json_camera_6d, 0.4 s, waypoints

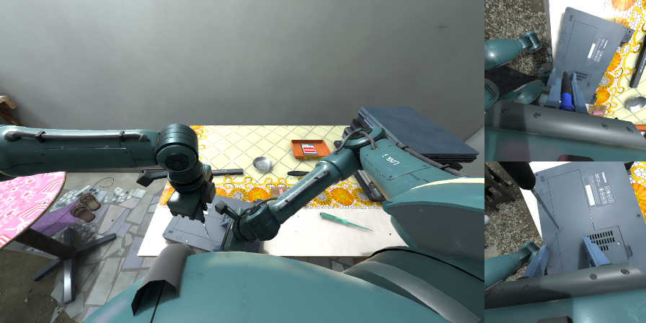R -67 237 519, -55 47 69, 26 -69 68, 66. L -104 126 413, -1 71 71, 23 -69 69, 17. Base. Head -20 45. Camera 573, 0 -71 -71
{"right": {"position": [-0.067, 0.237, 0.519], "rotation": [-0.794, -0.549, -0.262, 0.256, -0.692, 0.675], "gripper": 0.066}, "left": {"position": [-0.104, 0.126, 0.413], "rotation": [-0.974, -0.164, 0.156, 0.226, -0.688, 0.690], "gripper": 0.017}, "base": [0.000, 0.000, 0.000], "head": [-0.351, 0.784]}

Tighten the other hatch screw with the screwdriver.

{"right": {"position": [-0.067, 0.239, 0.522], "rotation": [-0.795, -0.547, -0.260, 0.257, -0.693, 0.673], "gripper": 0.066}, "left": {"position": [-0.104, 0.129, 0.417], "rotation": [-0.974, -0.163, 0.156, 0.226, -0.687, 0.690], "gripper": 0.000}, "base": [0.000, 0.000, 0.000], "head": [-0.351, 0.784]}
